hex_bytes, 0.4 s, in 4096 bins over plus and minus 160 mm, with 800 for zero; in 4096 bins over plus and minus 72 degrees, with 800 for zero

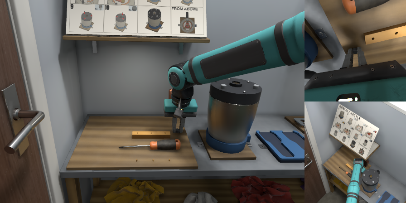R 107 424 709, 0 99 17, -100 0 -3, 15. Base. Camera 451, 1 41 91, 100 -3 0

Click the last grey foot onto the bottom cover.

8D77CF5A98037DB800F06800800800
